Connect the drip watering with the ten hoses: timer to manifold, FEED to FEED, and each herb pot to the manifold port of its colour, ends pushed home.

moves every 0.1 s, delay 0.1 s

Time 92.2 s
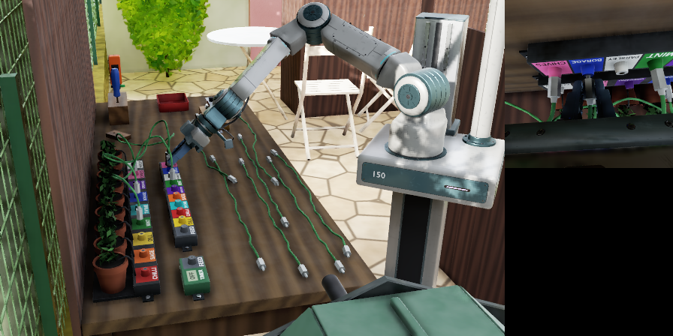C523 R441662641428568486521501402015e546573685

R500515500
R500517500
R500519500e495511500
R500521500e495511500
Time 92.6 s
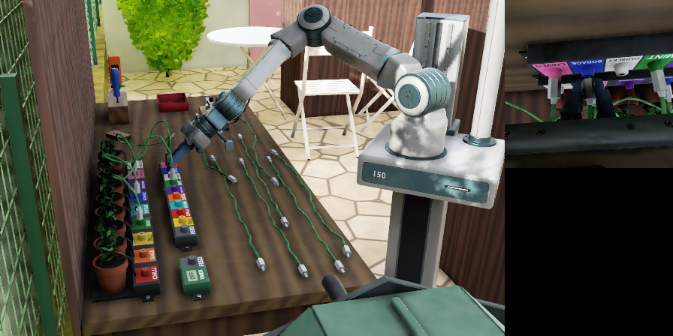C523 R441662641427566485521501402015e546575687

R500523500
R500524500
R500524500
R498502500500500500500
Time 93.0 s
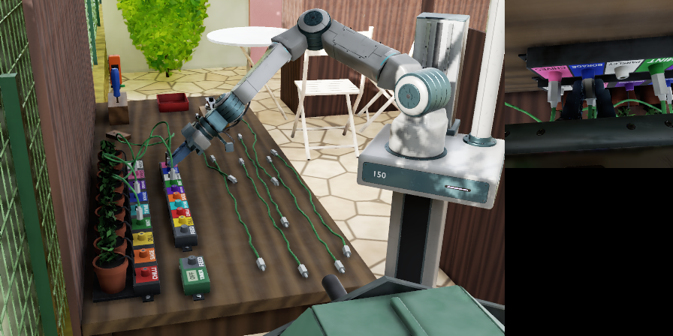C523 R441663641426566485521501402015e547578688

hold
hold
hold
hold
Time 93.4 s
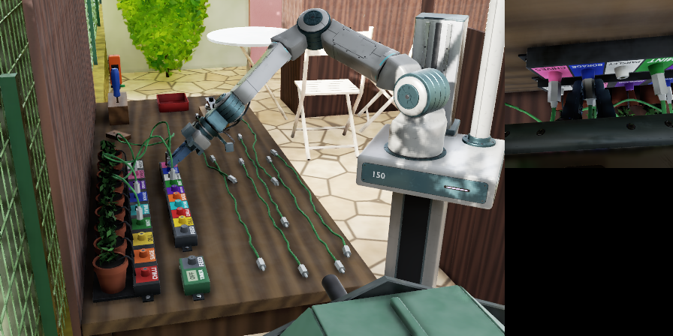C523 R441663641426566485521501402015e547577688

hold
R498500500
R498498500
hold
